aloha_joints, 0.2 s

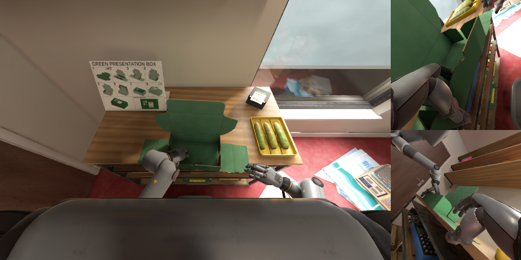R joints -28 18 21 88 120 -92 -109, 281 -276 819, 39 72 -57, 29 49 82, 50, tips 17 16 124, 27 81 125, 6 83 124, -13 40 66. L joints -28 14 -36 125 2 -62 -15, 331 83 822, -2 9 -100, -73 68 8, 96, tips 18 8 122, 29 -106 123, 6 -107 124, -13 -40 67. Torso joints 750. Base. Head 0 58. Camera 116 -1 1491, 53 0 -85, 0 -100 0
[-0.487, 0.248, -0.636, 2.186, 0.027, -1.089, -0.259, 1.00, 0.018, 0.008, 0.122, 0.029, -0.106, 0.123, 0.006, -0.107, 0.124, -0.013, -0.040, 0.067, -0.495, 0.318, 0.359, 1.535, 2.097, -1.600, -1.908, 0.52, 0.017, 0.016, 0.124, 0.027, 0.081, 0.125, 0.006, 0.083, 0.124, -0.013, 0.040, 0.066, 0.750, 0.000, 0.000, 0.000, -0.001, 1.014]

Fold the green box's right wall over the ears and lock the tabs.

[-0.467, 0.242, -0.634, 2.157, 0.030, -1.129, -0.253, 1.00, 0.018, 0.009, 0.122, 0.029, -0.106, 0.123, 0.006, -0.104, 0.126, -0.013, -0.040, 0.066, -0.430, 0.310, 0.335, 1.490, 2.066, -1.574, -1.905, 0.60, 0.017, 0.009, 0.124, 0.027, 0.083, 0.125, 0.006, 0.084, 0.125, -0.013, 0.040, 0.067, 0.750, 0.000, 0.000, 0.000, 0.002, 1.013]
